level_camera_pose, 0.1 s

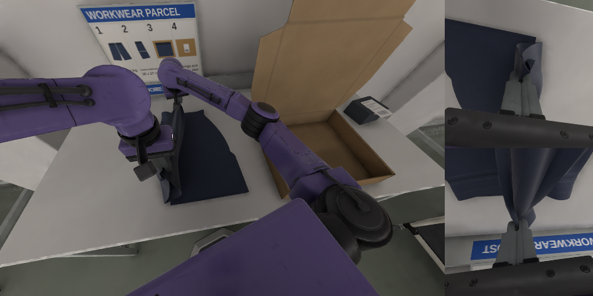R -206 439 596, -16 87 47, -94 1 -33, 4. L -150 343 189, 1 100 0, -99 1 -17, 4. Base. Head -26 54. Camera 542, 0 81 58, 100 0 0
R448610399484587547406501467004 L462586297501600500401501483004 B500500500 E500500

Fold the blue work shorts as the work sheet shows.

R442610397482586547407501463006 L460586295500600500402500480000 B500500490
